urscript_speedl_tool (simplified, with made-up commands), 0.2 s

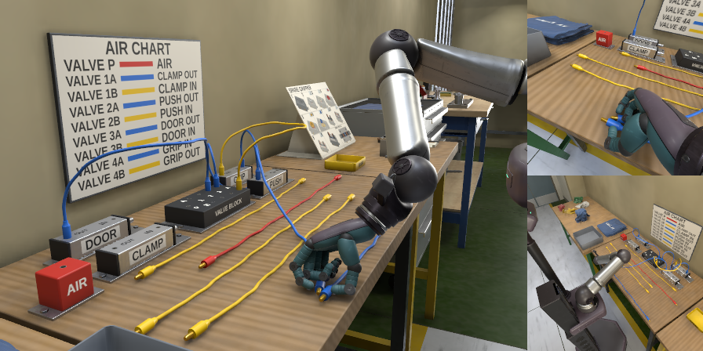R 85 364 675, -20 88 -44, -91 -1 41, 15, tips 17 25 107, 17 68 107, 6 43 73, -10 40 66, -21 39 60. Base. Camera 366, 0 24 97, 100 2 0

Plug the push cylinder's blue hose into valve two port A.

speedl(in_tool([0.000, 0.013, 0.000, -0.01, 0.00, 0.02]), a=5)
rq_move(220)
set_thumb([0.000, 0.000, 0.000])
set_index([0.000, 0.000, 0.000])
set_middle([0.001, 0.001, 0.005])
set_ring([0.000, 0.000, 0.000])
set_little([0.000, 0.000, 0.000])
set_base([0.000, 0.000, 0.00])
